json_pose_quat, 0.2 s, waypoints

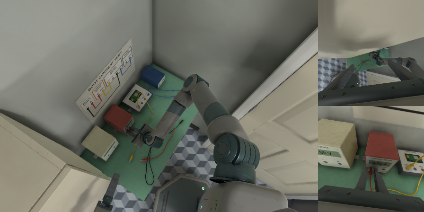R 518 -386 52, 66 -25 -71, -36 -93 0, 22. L 453 -47 480, 7 -65 -76, -21 -75 62, 128. Base. Camera 301 -71 1311, 6 -38 -92, -98 -22 3
{"right": {"position": [0.518, -0.386, 0.052], "rotation": [0.070, 0.910, -0.167, 0.373], "gripper": 0.022}, "left": {"position": [0.453, -0.047, 0.480], "rotation": [0.339, 0.934, -0.090, 0.068], "gripper": 0.128}, "base": [0.000, 0.000, 0.000]}

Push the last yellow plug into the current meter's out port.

{"right": {"position": [0.501, -0.380, 0.067], "rotation": [0.070, 0.909, -0.167, 0.375]}, "left": {"position": [0.452, -0.046, 0.479]}}
